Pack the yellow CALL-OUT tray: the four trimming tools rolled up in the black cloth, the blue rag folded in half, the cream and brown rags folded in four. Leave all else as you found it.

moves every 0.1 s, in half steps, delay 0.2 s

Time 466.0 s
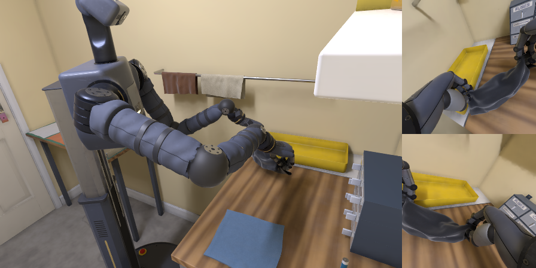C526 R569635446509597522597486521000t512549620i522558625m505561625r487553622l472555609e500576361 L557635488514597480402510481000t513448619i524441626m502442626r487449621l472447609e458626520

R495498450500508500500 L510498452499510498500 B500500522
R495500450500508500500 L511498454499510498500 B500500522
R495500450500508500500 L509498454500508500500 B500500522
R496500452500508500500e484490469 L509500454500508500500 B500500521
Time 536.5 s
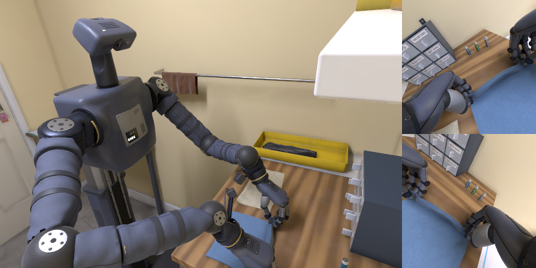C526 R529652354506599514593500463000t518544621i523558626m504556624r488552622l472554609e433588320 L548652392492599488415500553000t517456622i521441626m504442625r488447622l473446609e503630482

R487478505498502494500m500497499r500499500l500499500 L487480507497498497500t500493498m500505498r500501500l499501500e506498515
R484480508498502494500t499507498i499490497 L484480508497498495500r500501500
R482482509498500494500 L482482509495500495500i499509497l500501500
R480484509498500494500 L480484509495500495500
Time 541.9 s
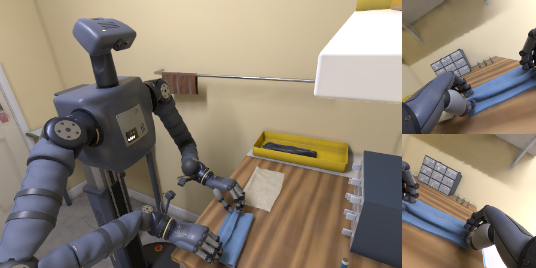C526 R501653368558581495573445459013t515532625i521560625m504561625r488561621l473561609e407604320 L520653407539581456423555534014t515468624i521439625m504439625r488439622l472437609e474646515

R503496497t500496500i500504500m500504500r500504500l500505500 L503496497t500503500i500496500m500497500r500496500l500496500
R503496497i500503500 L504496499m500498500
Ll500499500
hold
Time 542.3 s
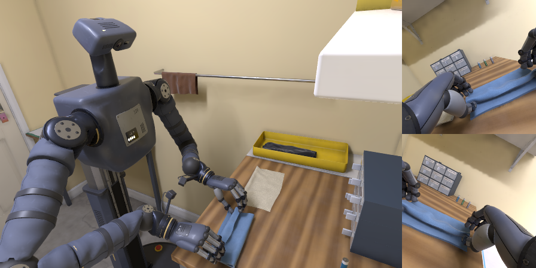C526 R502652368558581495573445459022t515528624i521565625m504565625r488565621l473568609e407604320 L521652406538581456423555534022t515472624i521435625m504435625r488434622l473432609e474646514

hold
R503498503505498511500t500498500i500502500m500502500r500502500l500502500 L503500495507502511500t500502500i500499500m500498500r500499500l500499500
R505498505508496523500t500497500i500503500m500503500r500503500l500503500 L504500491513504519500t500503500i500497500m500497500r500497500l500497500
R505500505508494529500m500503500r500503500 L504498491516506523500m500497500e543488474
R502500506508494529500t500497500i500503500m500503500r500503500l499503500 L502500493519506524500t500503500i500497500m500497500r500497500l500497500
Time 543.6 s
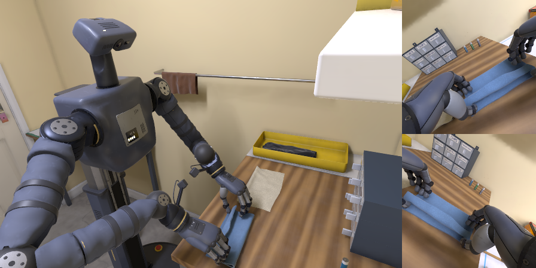C526 R500653370520598510591486461034t515523624i521571625m504571625r488572621l472574609e414594316 L519653406503598478415514550033t514477624i521429625m504429625r487428622l473426609e489641503

R484500510 L482500511
R484500510501500502500 L482500511501500502500
R482500509 L484500510
R482500509e496496499 L482500511
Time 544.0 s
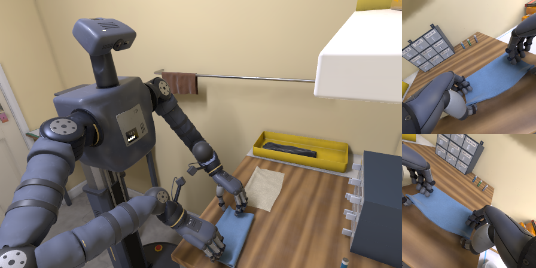C526 R497654372514598511592491462034t515523624i521571625m504571625r488572621l472574609e414594316 L516654408500598482415509552033t514477624i521429625m504429625r487428622l473426609e489642503

R484498510e498496499 L482500511
R486496510e498498499 L486498508
R491498504 L491498504
R496500501
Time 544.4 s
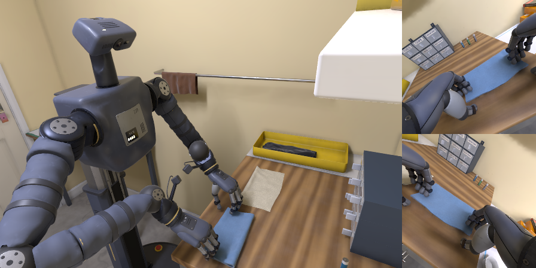C526 R493653374514598511592491462034t515523624i521571625m504571625r488572621l472574609e413593316 L512654410499598482415509551033t514477624i521429625m504429625r487428622l473426609e487642505

hold
hold
R500492500 L506482498502514499500t501501500
R499484498 L510468497501530498500i500499500m500499500l500499500
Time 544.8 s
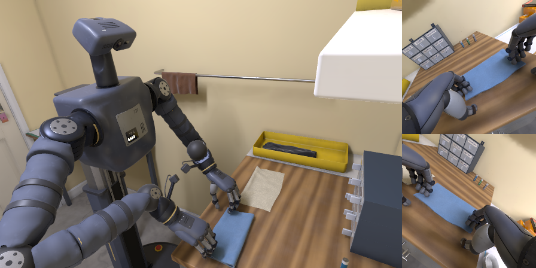C526 R492653375514598511592491462034t515523624i521571625m504571625r488572621l472574609e413593316 L511653411499598482415509551033t514477624i521429625m504429625r487428622l473426609e486643506

R501482498 L514470496501536498500e548470516
R501482498 L512482497502536499500t500501500r500499500
R501482498 L511490495502536499500
R499484496 L509494494501538498500t500501500
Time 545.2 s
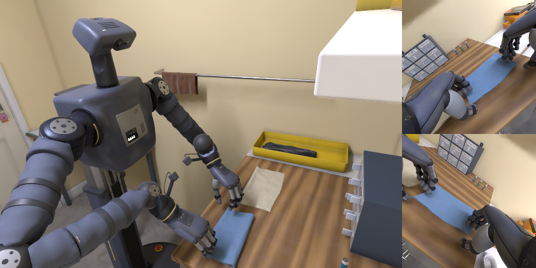C526 R492650375514598511592491462034t515523624i521571625m504571625r488572621l472574609e413592316 L513648410497599484428509568035t515478624i521428625m504428625r488428622l473425609e493639507

R501486496 L507496494501538498500
R503486495499500498500 L509498494502536499500t500501500i500499500m500499500l500499500
R503488495 L509498494502536499500
R504488493499498498500 L509498496502536499500r500499500
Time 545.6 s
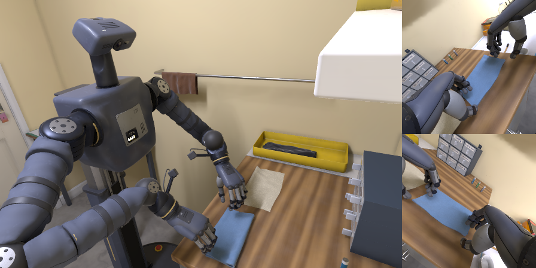C526 R492647374514598511592491462034t515523624i521571625m504571625r488572621l472574609e412590315 L514647409494599487450508586036t515479624i521428625m504428625r487427622l473425609e500633510

R504488491499498498500 L509500494500536500500
R504488491499500498500 L509500494500536500500t500501500l500499500
R506488490499500498500 L511500493501534498500
R507488488 L511502493501534498500i500499500m500499500r500499500
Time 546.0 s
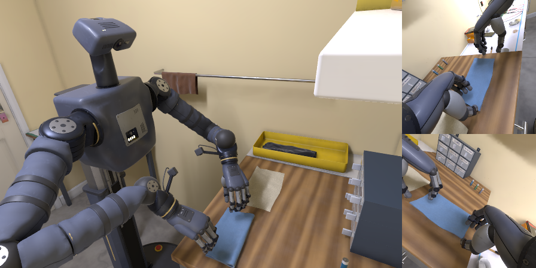C526 R493644372515598510592490462034t515523624i521571625m504571625r488572621l472574609e411589314 L516647408491599491476507597037t515479624i521427625m504427625r487426622l473425609e506628511

R509490487499500498500 L511506493499536498500
R509490487 L513510493499536498500t500501500l500499500
R509490485499498498500 L513514493501536498500
R511490485499498496500 L513514493501536498500t500501500i500499500m500499500r500499500
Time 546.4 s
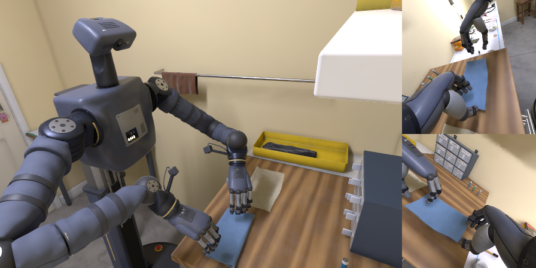C526 R494642370517598510592488463034t515523624i521571625m504571625r488572621l472574609e409587314 L519648406491599494503507600039t515480624i521426625m504426625r487425622l473424609e510624508

R512492484 L514514492501536498500
R511494485 L513516493501534498500
R506496490 L507510494499522498500
L502504499
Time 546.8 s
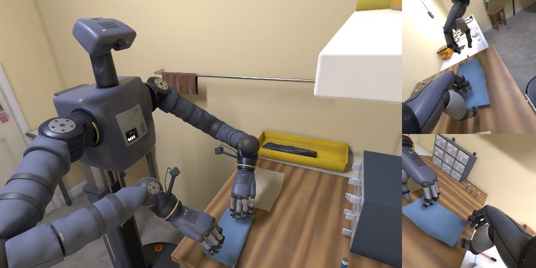C526 R497640366518598510592487463034t515523624i521571625m504571625r488572621l472574609e408586314 L522651405491600497530505595041t515481624i521425625m504425625r487425622l473423609e513621503

hold
hold
R500500500
hold
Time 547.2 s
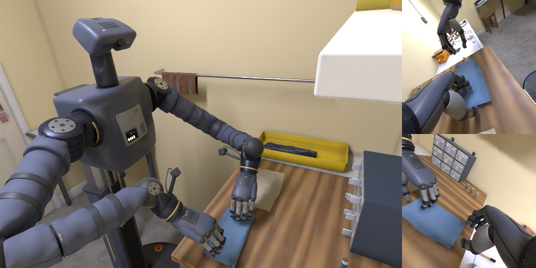C526 R497639365518598510592487463034t515523624i521571625m504571625r488572621l472574609e408585313 L522652404492600498536505593041t515481624i521425625m504425625r487424622l473423609e514620500

L502500499
R502502499 L502500501502500499500
hold
R500500500
hold
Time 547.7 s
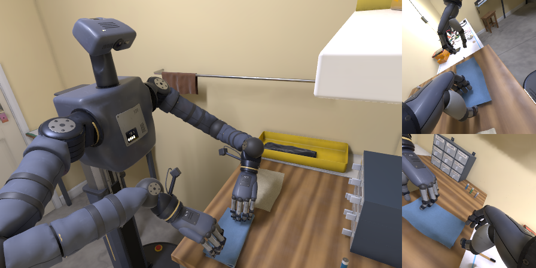C526 R498640365518598510592487463034t515523624i521571625m504571625r488572621l472574609e408585313 L523652404492600498536505593041t515481624i521425625m504425625r487424622l473423609e514620500

hold
L498506501
L500512500
L500512500
L500510500
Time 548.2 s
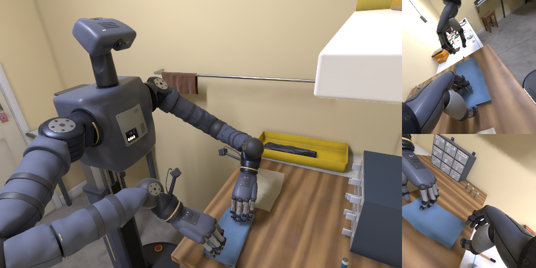C526 R498640365518598510592487463034t515523624i521571625m504571625r488572621l472574609e408585313 L522653405492600498536504593041t515481624i521425625m504425625r487424622l473423609e514620500

L500512500
L500512500
hold
L500506500t500499500r500503500l500502500
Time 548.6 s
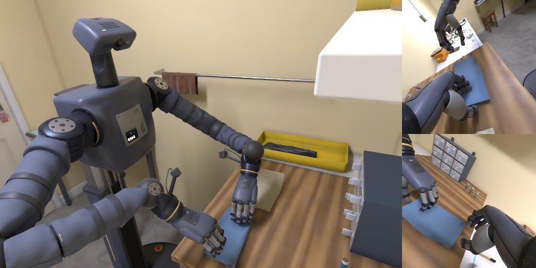C526 R498640365518598510592487463034t515523624i521571625m504571625r488572621l472574609e408585313 L523655404492600498536505593041t515481624i521425625m504425625r487425622l473423609e513621500

Lt501494499i500503500m500501500r500506500l500505500
L498506499t500497500m500503500r500503500l500503500
L498506499t500494499i500503500m500501500r500504500l500504500
L499506498501500502500t501484497i500508499m500504500r500503500
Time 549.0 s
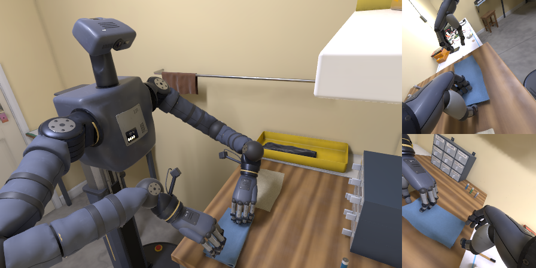C526 R498640365518598510592487463034t515523624i521571625m504571625r488572621l472574609e408585313 L522656404492600498536505593036t515478624i521427625m504426625r487428622l473426609e513621500

L499506498t502474492i500513497m501506499r500503500l499503500
L499506498500498500500t502476492i499514497m501507499r500503500l499503500
L499506498i499511497m500507499r500504500l500505500
L498504501500500500500t501495499r500505500l500505500
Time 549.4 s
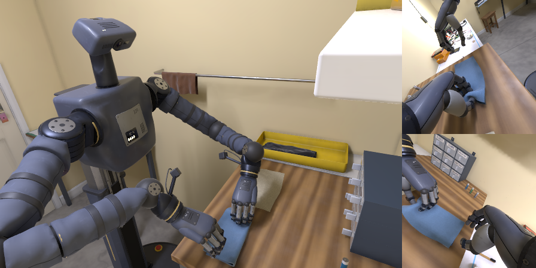C526 R498640365518598510592487463034t515523624i521571625m504571625r488572621l472574609e408585313 L522656403491600497536506593008t516458619i521437624m504432624r488432622l472430609e513621499

L498504501t500498500i500506499m500504500r500504500l500505500
L499504498501500502500t500498500r500504500
L499504498499500502500t500498500r500503500l500503500
L499504498t501496499i500506498m500502500r500503500
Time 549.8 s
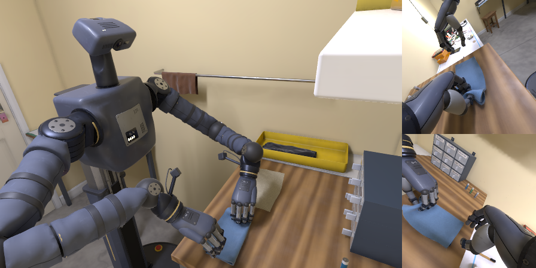C526 R498640365518598510592487463034t515523624i521571625m504571625r488572621l472574609e408585313 L522656402492600496536506593001t516455619i520439624m504437623r488437622l472436609e513622499

L499506498i500506498m500502500l500502500
L499504498500500500500t501493498i500508498m500503500r500502500
L497504497t501488496i500510497m500503500l500501500
Lt501487494i499511496m500504499l500501500
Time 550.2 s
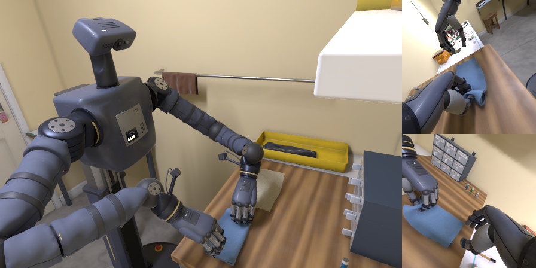C526 R498640365518598510592487463034t515523624i521571625m504571625r488572621l472574609e408585313 L522656402491599495536508593000t516455620i521440624m504440623r488440622l472438609e513622499

L497506497t501486494i499513496m500504499r500502500l500502500
L499506496m500504499l500502500
L499506496t502486494m500504499l500502500
L497506497t502485493i500514495m500505498r500501500l500502500
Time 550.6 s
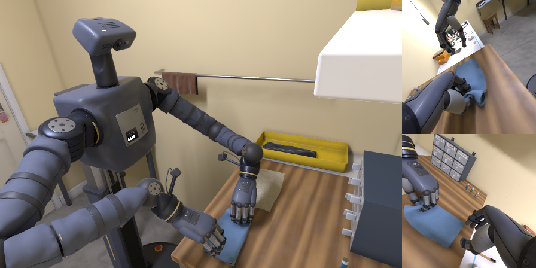C526 R498640365518598510592487463034t515523624i521571625m504571625r488572621l472574609e408585313 L521656401491599495536508593000t516454620i521440625m504441623r488443621l472440609e512622499

L497506495m500505499r500501500
L497506495501500502500
Lt501484493r500501500l500501500
L497508497500500500500
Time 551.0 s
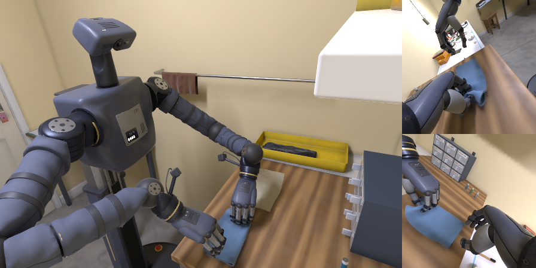C526 R498640365518598510592487463034t515523624i521571625m504571625r488572621l472574609e408585313 L521656400491599495536508593000t517455620i521440625m504443624r488444621l472442609e512622498

Li499514495m500505498l500501500
hold
Li499515495
Lt501483492r500501501
Ll500501500
Lm501505498
hold
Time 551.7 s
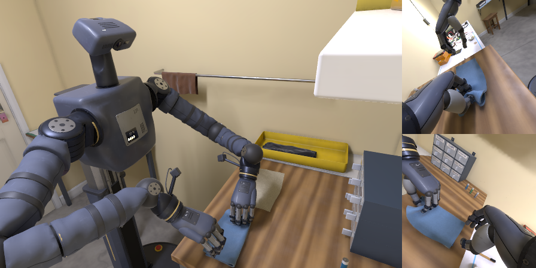C526 R498640365518598510592487463034t515523624i521571625m504571625r488572621l472574609e408585313 L521656400491599494536509593000t517455621i522441625m504443624r488446622l473443609e512622497

hold
L498500499i498515494
L495492497501500502500
L495488497
L498482499498500501500
L500480500494500502500
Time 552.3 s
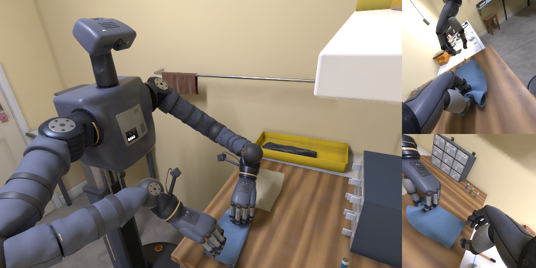C526 R498640365518598510592487463034t515523624i521571625m504571625r488572621l472574609e408585313 L520655399490599495536509593000t516455621i521440625m504443624r488446622l473444609e512622497

L501482502492498502500
L501482502493498504500
L500482500495500503500m500506498
L500482500494500502500
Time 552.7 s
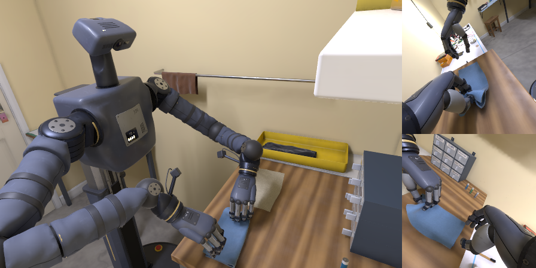C526 R498640365518598510592487463034t515523624i521571625m504571625r488572621l472574609e408585313 L520651399490599491535512593000t516455621i521440625m504443624r488446622l473444609e513622498

L500482500492500502500
L500482500493500504500t502482492i500516494
L501482502495500503500
L501490502496500501500r500501499l500501500
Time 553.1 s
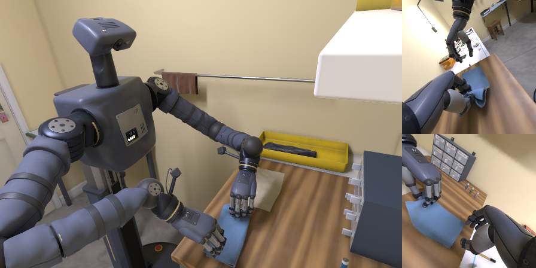C526 R498640365518598510592487463034t515523624i521571625m504571625r488572621l472574609e408585313 L520647399488598486534517592000t516455621i520440625m504443624r488446622l473444609e513622499

Li498517494
Lt501482491m500507497
Lr500501500
Ll500501500
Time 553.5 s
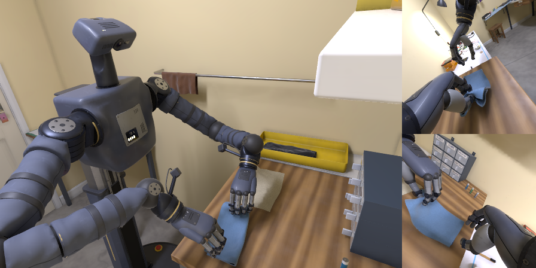C526 R498640365518598510592487463034t515523624i521571625m504571625r488572621l472574609e408585313 L520645399486598483534521592000t517454621i521440626m504443625r488447621l473445609e512622500

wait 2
Lt502481491
hold
L500498500
Li499518493
L500496500498498501500m501507497
L498480499492498502500i500518493
L497462497486496504500
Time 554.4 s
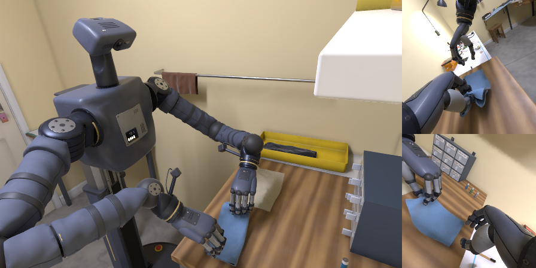C526 R498640365518598510592487463034t515523624i521571625m504571625r488572621l472574609e408585313 L520644399486598483534521592000t516454621i520440626m503443625r488448621l473446609e513622500

L497452497485494504500
L499452498485494504500
L502452499485496504500
L502452499483494505500
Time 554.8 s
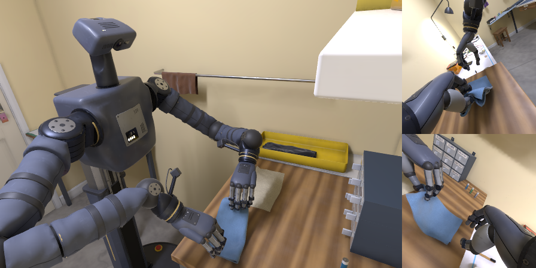C526 R498640365518598510592487463034t515523624i521571625m504571625r488572621l472574609e408585313 L520637398485596475531529591000t517454621i522440626m504443625r488448621l473446609e512622502

L502452501483490505500r500501500
L503452503485488504500
L505448505484486502500
L508448506484482502500
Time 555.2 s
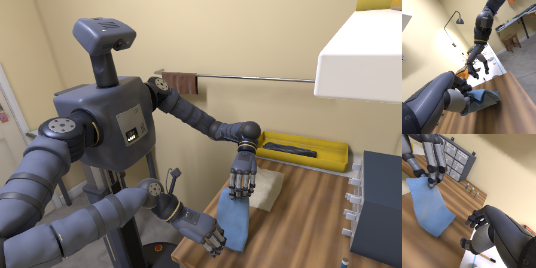C526 R498640365518598510592487463034t515523624i521571625m504571625r488572621l472574609e408585313 L520627397484591462525541588000t517454621i522440626m504443625r488448621l473446609e511623504

L510450508484482502500
L512454507484482502500
L515458509484482502500
L515466511484482502500
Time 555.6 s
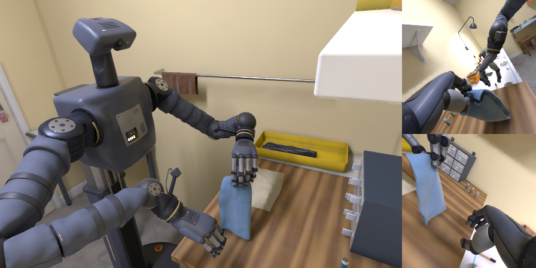C526 R498640365518598510592487463034t515523624i521571625m504571625r488572621l472574609e408585313 L522615398488585450514552584000t517454621i522440626m504443625r488449621l473446609e510623508

L518472514487480499500
L523476519489480499500
L527480524491480498500
L533484531491478498500
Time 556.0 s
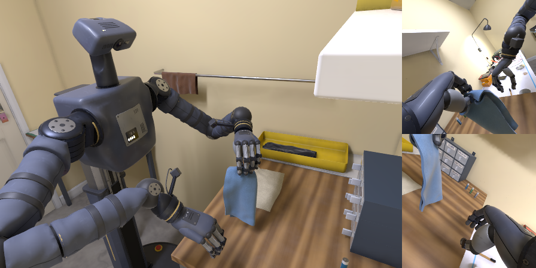C526 R498640365518598510592487463034t515523624i521571625m504571625r488572621l472574609e408585313 L526607400495579439501561579000t516454621i522440626m504443625r488449621l473446609e508625512

L538488536491478498500
L536490536491480498500
L523494523
hold
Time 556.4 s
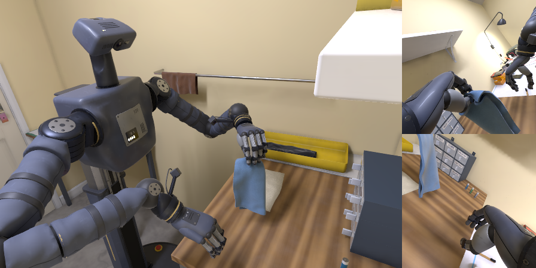C526 R498640365518598510592487463034t515523624i521571625m504571625r488572621l472574609e408585313 L533603406507575434490566574000t516453621i522440626m504443626r488449621l473446609e505626518

L502500499
hold
hold
hold
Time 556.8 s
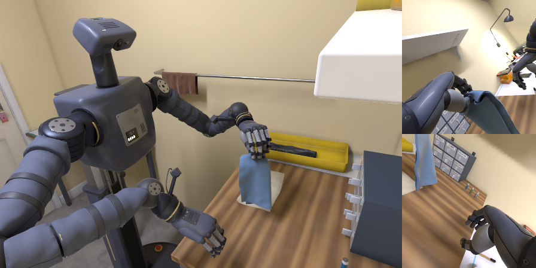C526 R498640365518598510592487463034t515523624i521571625m504571625r488572621l472574609e408585313 L536602409510573433487568572000t516453621i522440626m504443626r488449621l473446609e504626521

hold
hold
hold
hold
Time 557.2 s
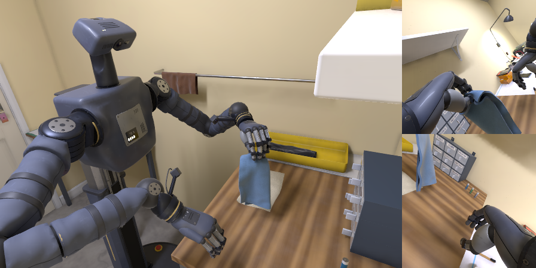C526 R498640365518598510592487463034t515523624i521571625m504571625r488572621l472574609e408585313 L536602409510573433487568572000t516453621i522440626m504443626r488449621l473446609e504626521

hold
hold
hold
hold
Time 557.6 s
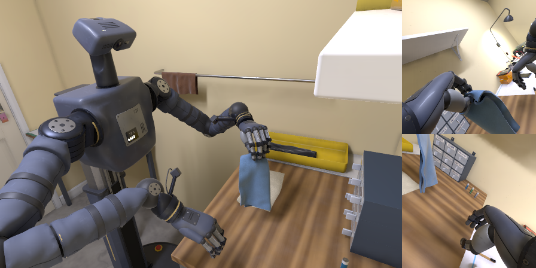C526 R498640365518598510592487463034t515523624i521571625m504571625r488572621l472574609e408585313 L536602409510573433487568572000t516453621i522440626m504443626r488449621l473446609e504626521

hold
hold
hold
hold
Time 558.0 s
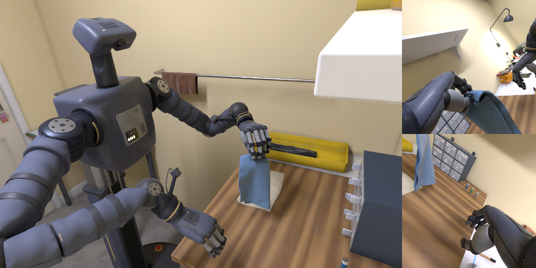C526 R498640365518598510592487463034t515523624i521571625m504571625r488572621l472574609e408585313 L536602409510573433487568572000t516453621i522440626m504443626r488449621l473446609e504626521

hold
hold
hold
hold
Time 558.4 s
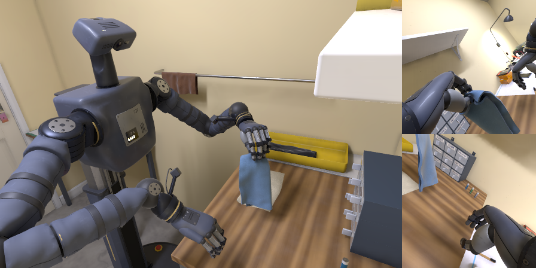C526 R498640365518598510592487463034t515523624i521571625m504571625r488572621l472574609e408585313 L536602409510573433487568572000t516453621i522440626m504443626r488449621l473446609e504626521

hold
hold
hold
hold
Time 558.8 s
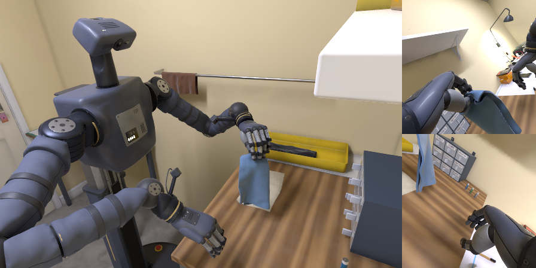C526 R498640365518598510592487463034t515523624i521571625m504571625r488572621l472574609e408585313 L536602409510573433487568572000t516453621i522440626m504443626r488449621l473446609e504626521

hold
hold
hold
hold
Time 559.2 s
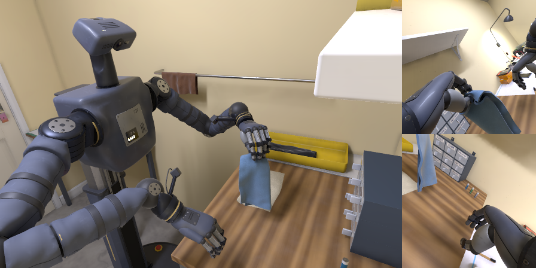C526 R498640365518598510592487463034t515523624i521571625m504571625r488572621l472574609e408585313 L536602409510573433487568572000t516453621i522440626m504443626r488449621l473446609e504626521

hold
hold
hold
hold
